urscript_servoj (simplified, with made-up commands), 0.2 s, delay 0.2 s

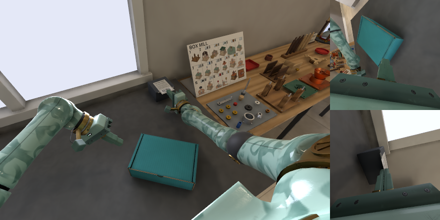R joints 31 24 -18 45 23 20 -92, 667 -413 78, 99 -7 -8, 8 0 100, 0. L joints 62 4 -62 61 117 -97 -135, 469 -71 145, -32 -55 -77, 38 67 -64, 0. Torso joints 372. Base. Head -32 46. Camera 122 -43 630, 58 -37 -72, -54 -84 0
right: servoj([0.5420, 0.4221, -0.3223, 0.7920, 0.3931, 0.3455, -1.5984])
right: rq_move(255)
left: servoj([1.0853, 0.0766, -1.0843, 1.0643, 2.0421, -1.7006, -2.3547])
left: rq_move(255)
set_torso([0.372])
set_base([0.000, 0.000, 0.0000])
set_head([-0.5646, 0.8064])

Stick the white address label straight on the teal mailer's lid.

right: servoj([0.4928, 0.4279, -0.2673, 0.8948, 0.4126, 0.2705, -1.6141])
left: servoj([1.0844, 0.0792, -1.0847, 1.0711, 2.0418, -1.7000, -2.3512])
left: rq_move(254)
set_base([0.000, 0.000, 0.0002])
